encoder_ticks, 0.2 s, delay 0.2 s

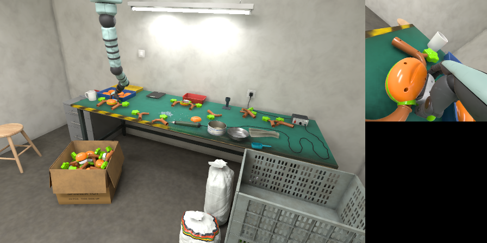R joints 43 7 51 -41 -32 -41, 370 -128 776, 4 -6 -100, 89 45 1, 67, tips 14 7 124, 25 92 125, 5 87 125, -11 40 59, -27 38 54. Torso joints 501. Base. Camera -1609 592 1544, 69 -58 -44, -63 -78 5
2539,2123,2631,1583,1681,1580,67,14,7,124,25,92,125,5,87,125,-11,40,59,-27,38,54,501,0,0,2048

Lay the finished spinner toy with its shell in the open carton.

2549,2088,2771,1503,1612,1686,53,18,36,120,24,73,125,5,73,123,-11,41,58,-27,39,52,501,0,0,2048
